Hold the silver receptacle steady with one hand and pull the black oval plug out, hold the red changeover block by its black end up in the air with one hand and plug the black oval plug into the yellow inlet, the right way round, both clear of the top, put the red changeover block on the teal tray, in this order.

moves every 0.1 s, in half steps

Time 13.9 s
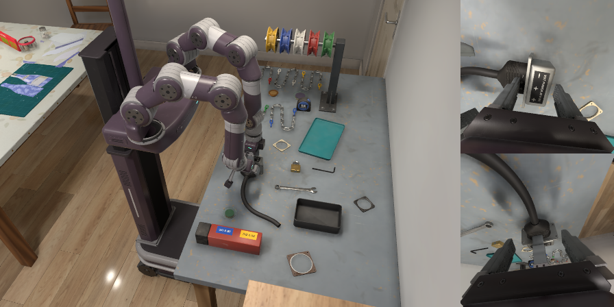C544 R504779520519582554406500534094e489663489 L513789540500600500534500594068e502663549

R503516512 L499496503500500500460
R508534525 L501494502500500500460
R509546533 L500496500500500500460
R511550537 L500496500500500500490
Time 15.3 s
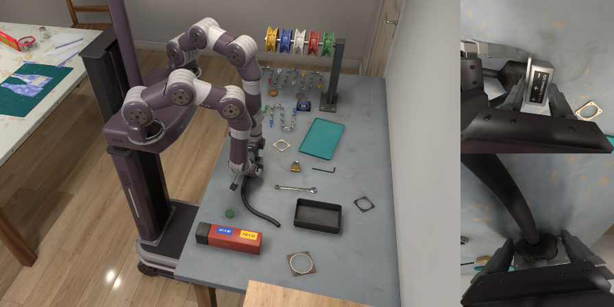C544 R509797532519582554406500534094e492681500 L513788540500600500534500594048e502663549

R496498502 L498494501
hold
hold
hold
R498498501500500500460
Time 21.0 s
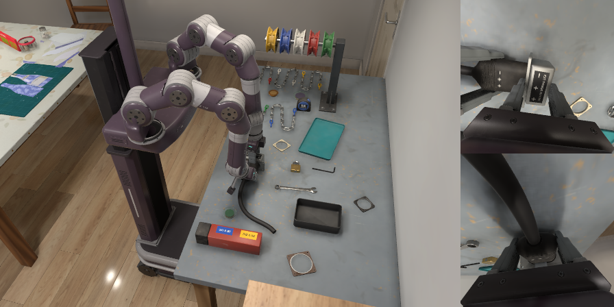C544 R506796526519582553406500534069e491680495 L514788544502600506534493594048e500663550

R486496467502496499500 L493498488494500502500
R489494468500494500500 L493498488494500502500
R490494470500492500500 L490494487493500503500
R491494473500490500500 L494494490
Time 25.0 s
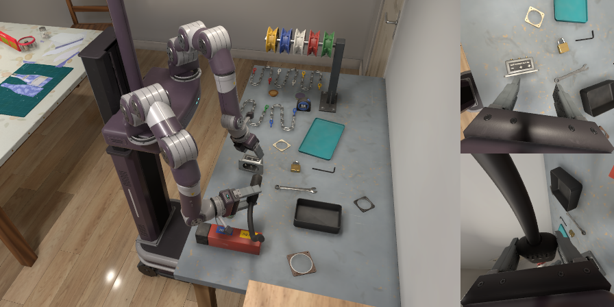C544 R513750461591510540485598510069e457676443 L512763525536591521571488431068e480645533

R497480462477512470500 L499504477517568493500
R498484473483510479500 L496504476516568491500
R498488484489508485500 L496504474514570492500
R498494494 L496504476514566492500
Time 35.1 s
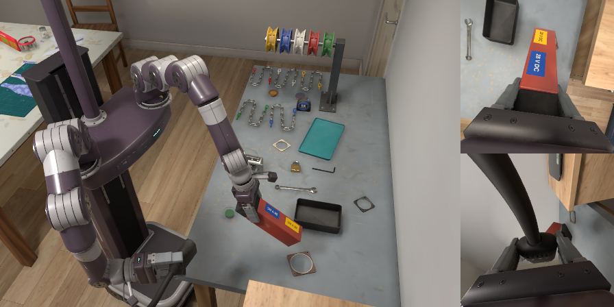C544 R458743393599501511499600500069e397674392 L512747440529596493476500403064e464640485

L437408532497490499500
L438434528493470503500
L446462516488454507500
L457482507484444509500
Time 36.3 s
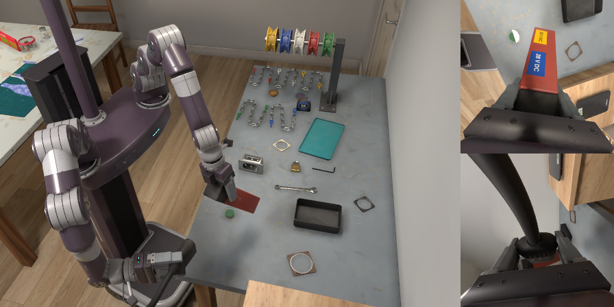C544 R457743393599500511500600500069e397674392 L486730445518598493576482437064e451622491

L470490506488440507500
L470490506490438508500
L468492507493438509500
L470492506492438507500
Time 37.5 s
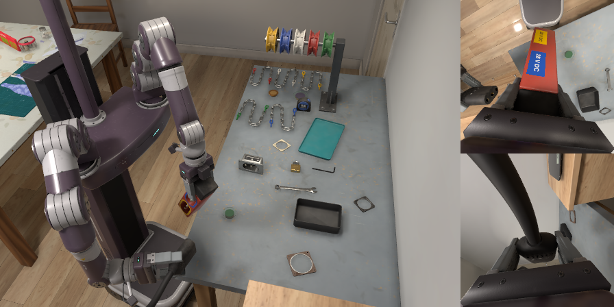C544 R457743394599501512499600500069e396674392 L466729447503600491568504573064e444618493

R485524526492476501500 L472490511499438509500
R479534534490468502500 L472492511500440511500
R478538535490466502500 L476492510502446510500
R480534530490470502500 L482492509501460508500
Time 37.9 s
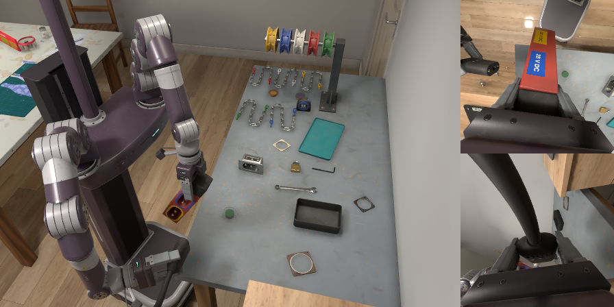C544 R454749399595503531499600495069e394681391 L461728448501600491534509594064e442617494

R486524523493476503500 L488492507500474506500
R493510514 L493492505502488504500
hold
hold
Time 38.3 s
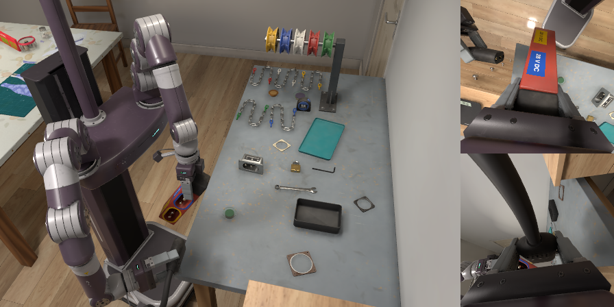C544 R452754402590505543498600492069e394684390 L459728449499600492518508598064e442616494

hold
hold
L498494505
hold
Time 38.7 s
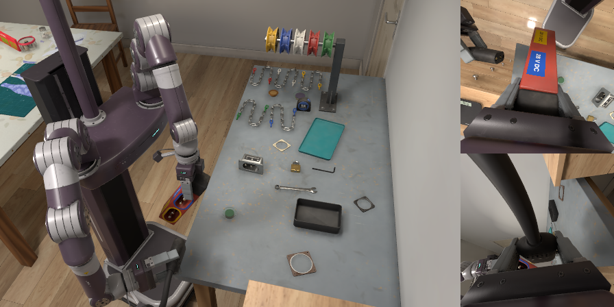C544 R452754402590505543498600492069e394684390 L459728449499600492518508598064e442616494

hold
R503496514499500503500 L500494504497498493500
R511496526501500508500 L503494503497498482500
R516496539501500513500 L506492504496498474500
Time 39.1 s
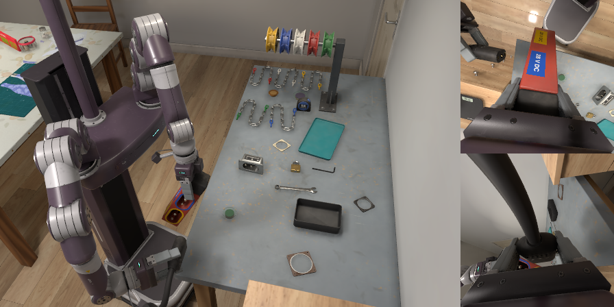C544 R453754404590507543495600493069e396682391 L460729449507599490518508598064e440616494

R517496547502500514500 L506490504495498465500
R515496548501500513500 L504490505493498462500
R510498541 L501490502493498462500
R505498535 L499492503495498472500
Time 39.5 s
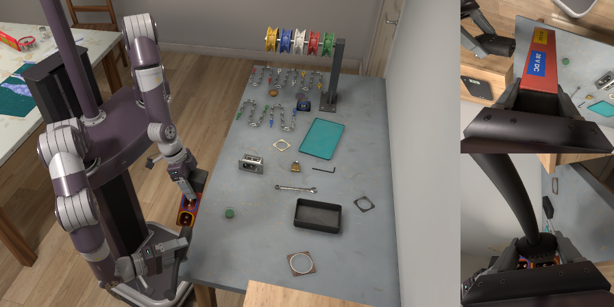C544 R456754413589515543487599494069e401678394 L463728449535592486518508598064e432615493

R502498527 L499494503497498482500
R500498517498500501500
L498494505499500498500
L498494505
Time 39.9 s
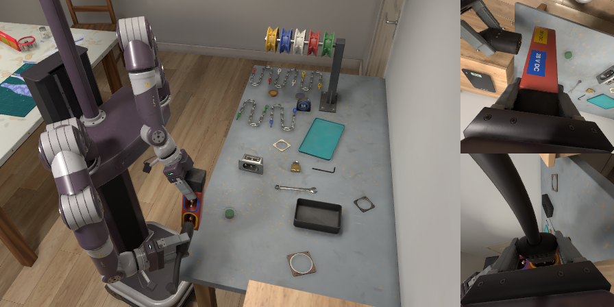C544 R457755417589515543486599494069e403678395 L463728448543589485518508598064e430617493

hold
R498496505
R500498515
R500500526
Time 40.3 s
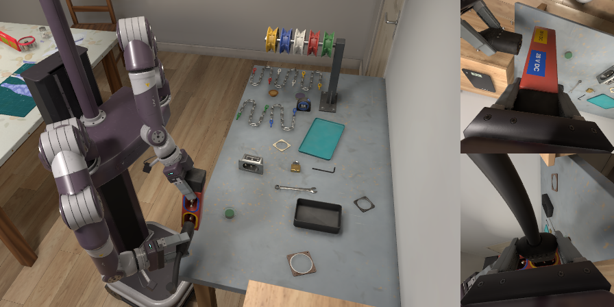C544 R457755418589515543486599494069e403678396 L463728448543589485518508598064e430617493

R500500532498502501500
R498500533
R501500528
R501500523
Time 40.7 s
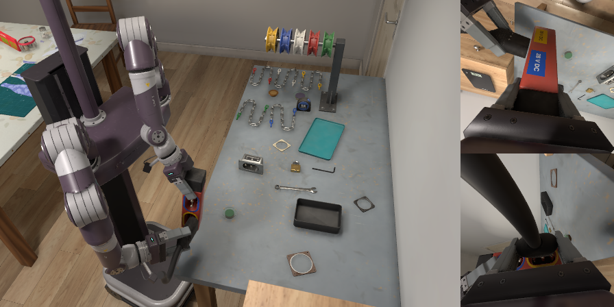C544 R457756424589516542486599494070e405678398 L463728449543589485518508598064e430617493

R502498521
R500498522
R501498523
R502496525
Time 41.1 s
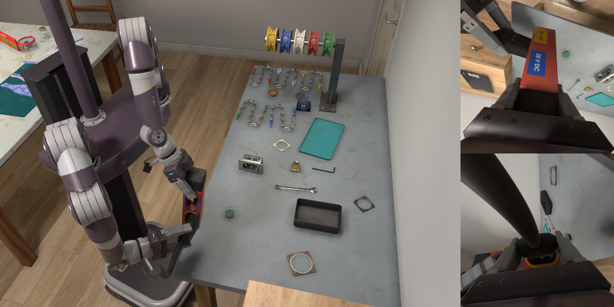C544 R458757427590516541485599494070e407679399 L463728450544589488518505598064e430617492

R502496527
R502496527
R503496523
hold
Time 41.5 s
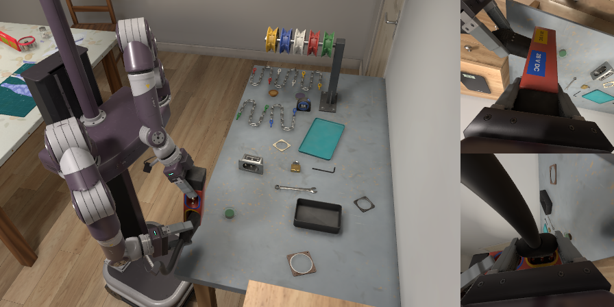C544 R458757430590516541485599494070e408679401 L463728451545589491517502599064e430617492

hold
R501492513
R497492499
R494490485
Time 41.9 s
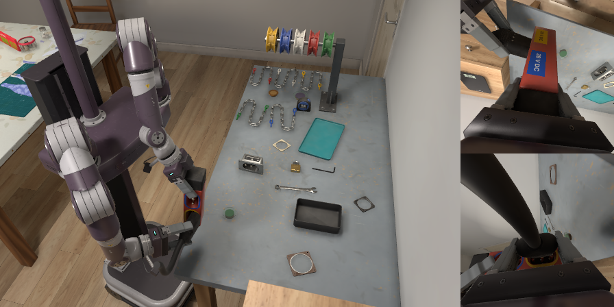C544 R458757429590516541485599494070e408679400 L463728450544589489517503598064e430617492

R493490473499494498500
R492490469500488500500
R494492474503482501500 L499494503497500499500
R494494485503478501500 L498494505
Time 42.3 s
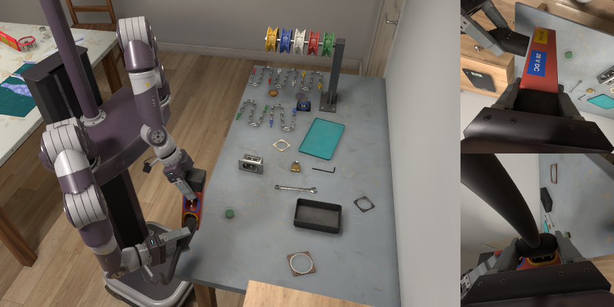C544 R457756422586515549486599494069e405678397 L463728448543589484518509598064e430617493

R497494493500478500500
R496496495500482500500
R497496497500490500500
hold
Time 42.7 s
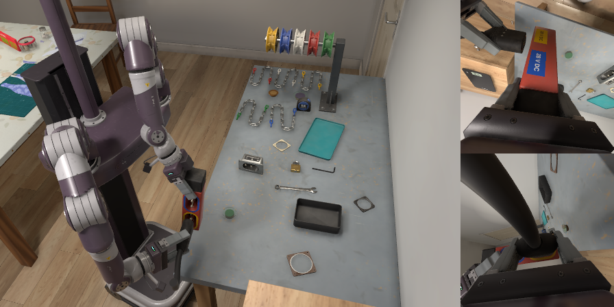C544 R456756421579515560486599494069e405679395 L463728448543589484518509598064e430617493

hold
hold
hold
hold
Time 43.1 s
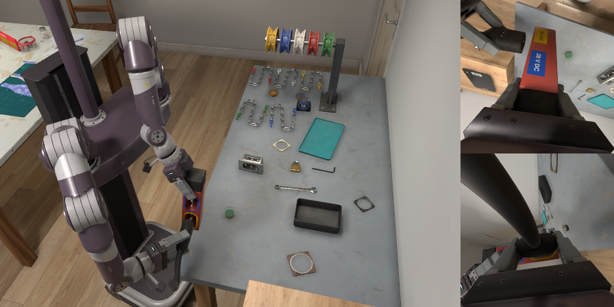C544 R456755421579515560486599494069e405679395 L463728449543589484518509598064e430617493

hold
R500496515
R502498527
R502498527
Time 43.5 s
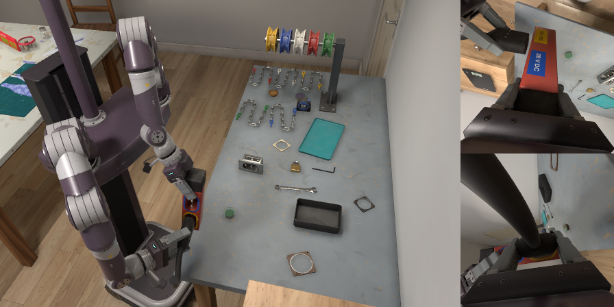C544 R457756424579515560486599494069e406679396 L463728448543589484518508598064e430617493

R502498525
R503498523
R502498521
R502498521
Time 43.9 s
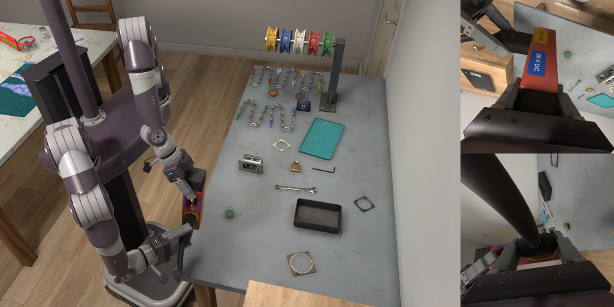C544 R457756428579515560486599494069e408679397 L463728449543589486518507598064e430617493

R501498523
R502498525
R502496527
R503496523500498500500
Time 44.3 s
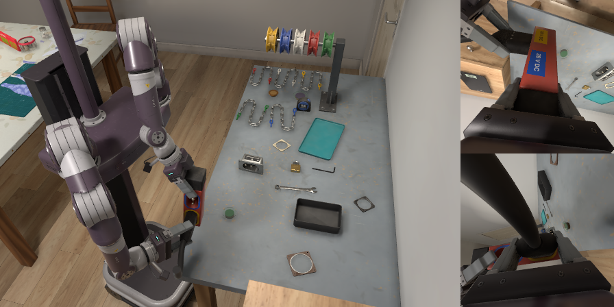C544 R458757430579515559486599493069e409679399 L463728451544589490518502598064e430617492

hold
hold
hold
R498494505
R496494495
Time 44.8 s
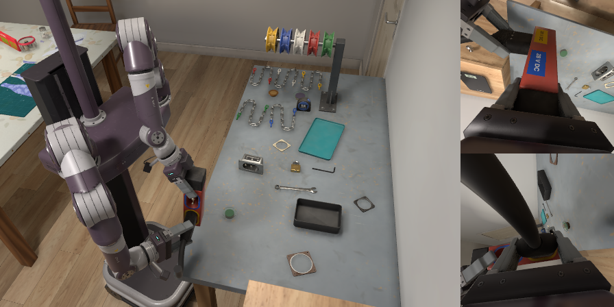C544 R458757430579515560485599494069e409679399 L463728451544589489518503598064e430617492

R495494489
R496496491
R498498501
R500498511
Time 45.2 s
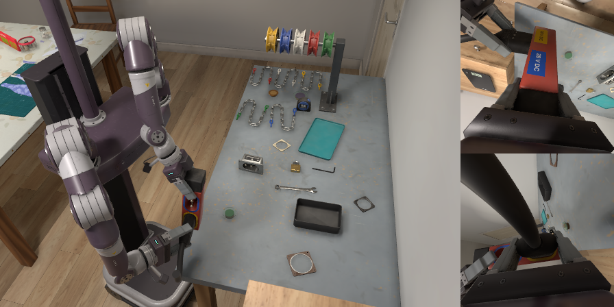C544 R457757427579515560486599494069e408680397 L463728449543589485518508598064e430617493

R500498517
R501498519
R501498519 L499492503497500499500
R500498517
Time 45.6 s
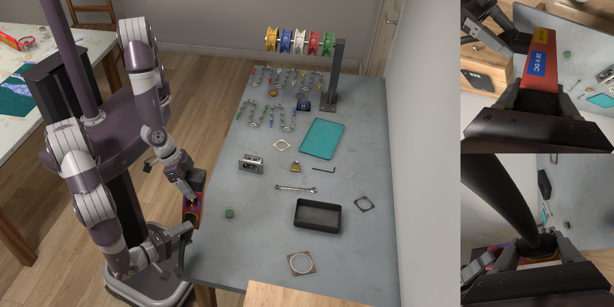C544 R458757430579515560486599494069e409680399 L463728449543589486518507598064e430617492

R501496513
R499496509
hold
hold
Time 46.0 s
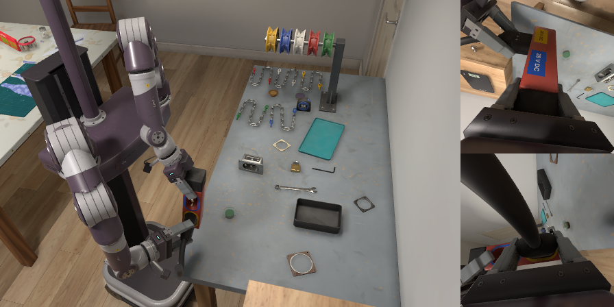C544 R458757431579515560485599494069e410680399 L463728450544589487518506598064e430617492

R499494509494498500500 L497490493490500502500
R500492511490498502500 L497488488487498501500
R501492513487498501500 L497486486486498502500
R499492513492496501500 L496486484484498502500
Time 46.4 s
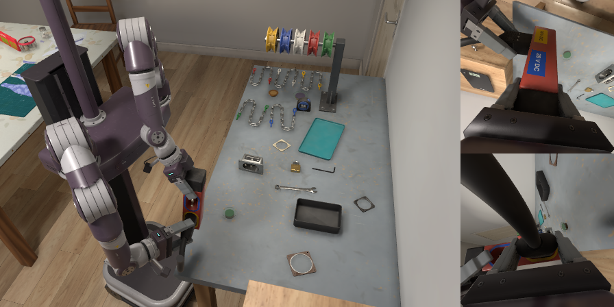C544 R458756431578520559484598488069e410677400 L463728449544589486517507598064e430617492

R500498515502498499500 L497486482482500503500
R500504517512500497500 L497488477482500503500
R500508517522502495500 L497486477479498502500
R498506516522502495500 L495484476477498503500
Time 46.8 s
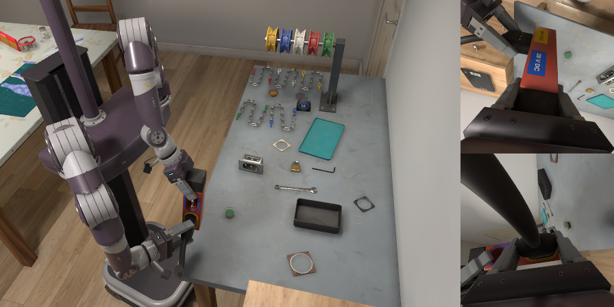C544 R458758432579513560486599497069e410681399 L463728449544589485517508598064e430617492

R498498516506500498500
R500488515489496500500 L497482477
R502484516480496504500
R502486516480496504500
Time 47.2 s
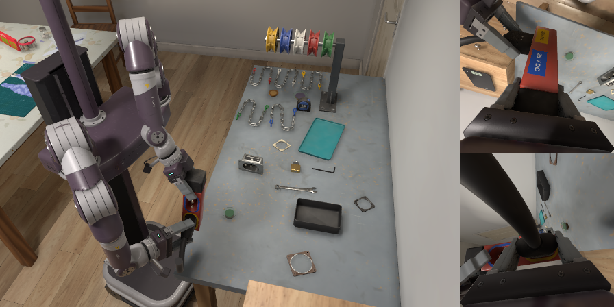C544 R458756432579519559485598489070e410678400 L463728449543589483517511598064e430617493

R500494517496496500500
R499504518510498498500 L495488478484500502500
R500506515519500494500
R500504515522500495500 L497484477
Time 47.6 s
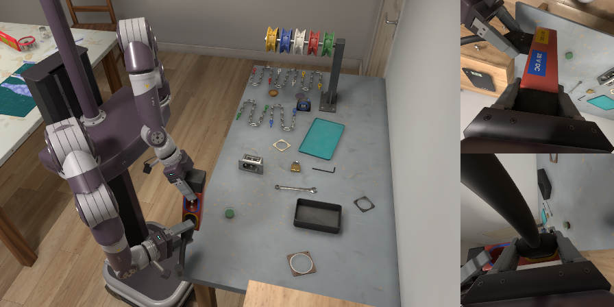C544 R458758432579513560486599496070e410681400 L463728448543589484517509598064e430617493

R500496515508500499500
R500488515490498502500
R500484517482496503500
R500486517482496503500
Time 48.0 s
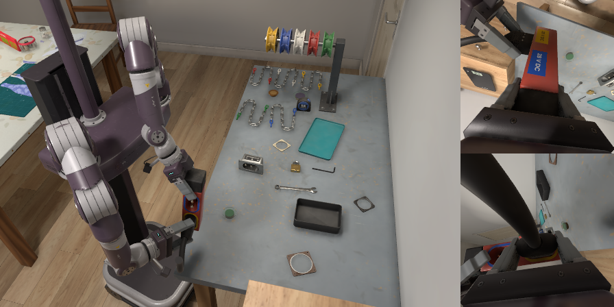C544 R458757432579519559484598490069e410678400 L463728449543589482517511598065e430617493

R500494517496496500500
R500502517509498496500
R500506515519500494500
R499504513522500495500
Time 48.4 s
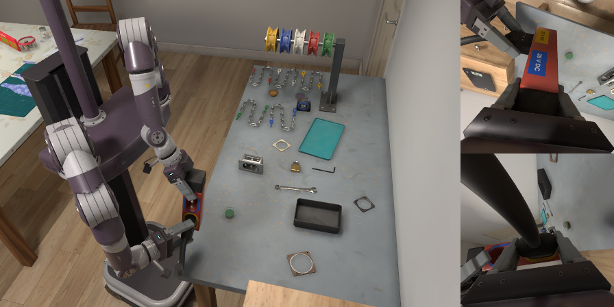C544 R458758432579513560486599496070e410681400 L463728448543589484517509598065e430617493

R500496515508500499500
R500488515490498502500
R500484517482496503500
R502486516482494503500
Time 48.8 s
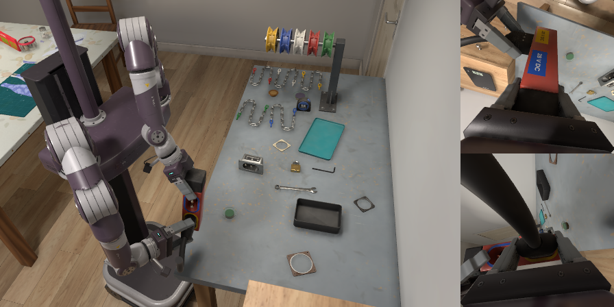C544 R458757432579518559485598490070e410678400 L463728449543589482517512598065e430617493

R500494517496496500500
R500502517509498496500
R500506515517500495500
R499504513522502495500
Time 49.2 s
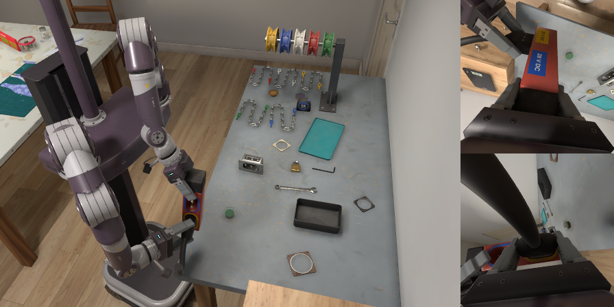C544 R458758433579513560486599496070e410681400 L463728448543589484517510598065e430617493

R500498515514500497500
R500492515500498500500
R499488513494498500500
R500490515492498501500
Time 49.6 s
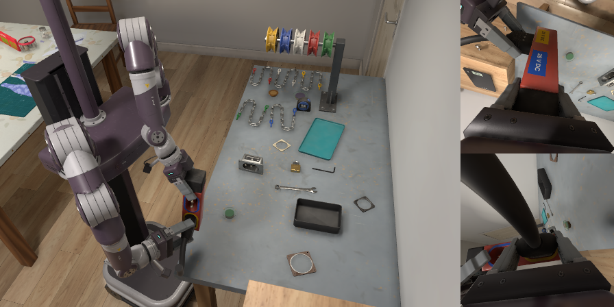C544 R458758433579515559486599494070e410681400 L463728448543589483517511598065e430617493

hold
hold
hold
hold
hold
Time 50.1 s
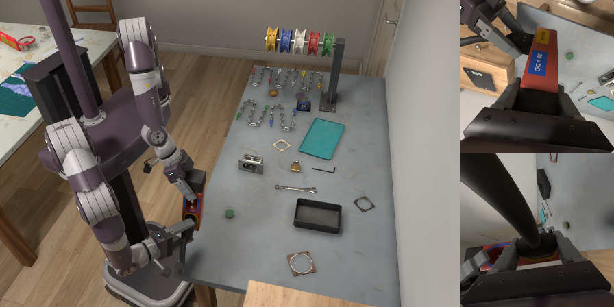C544 R458758433579516559485599493070e411680400 L463728448543589483517510598065e430617493

hold
hold
R500492515496498500500
R500490517492496501500
R501490519488496503500
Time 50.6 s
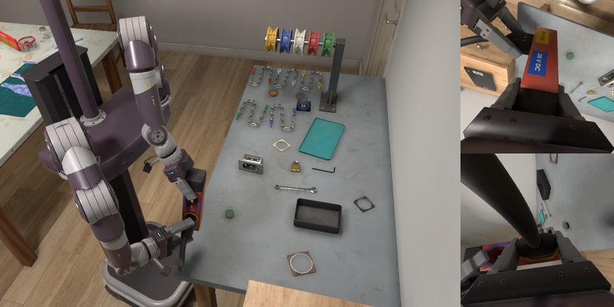C544 R459757433579518559485598490070e411678400 L463728449543589482517512598065e430617493

R502492521488496503500 L498484479
R502498521497498499500
R500504522507498497500
R499508520516500496500
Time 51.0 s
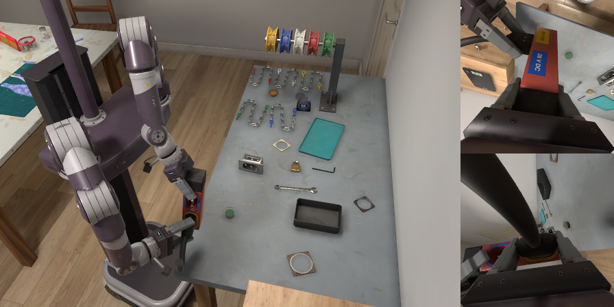C544 R459757434579517559485599492070e411679401 L463728449543589483517510598065e430617493

R501504519520500496500 L497484477
R500498517508498499500
R500488517490496502500
R500484517480496504500
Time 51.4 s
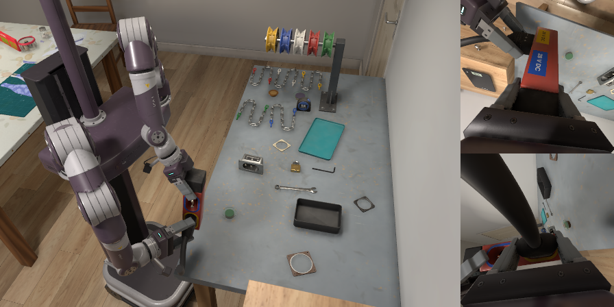C544 R459758434579515560486599494070e411681401 L463728448543589484517510598065e430617493

R500486517480496504500
R499496520494498500500
R500504522506498498500
R500506517516498496500
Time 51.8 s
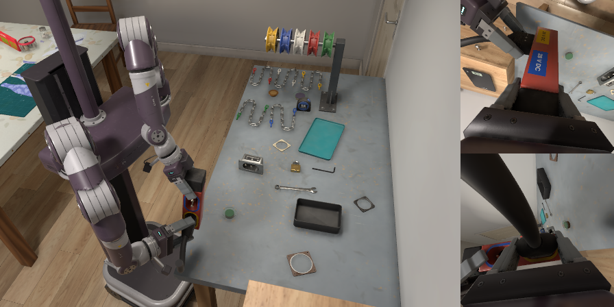C544 R459758434579516559486599493070e411679401 L463728449543589484517510598065e430617493

R500504515519500494500
R500496515507500497500 L498482479
R500488517490498502500
R500484517480494504500
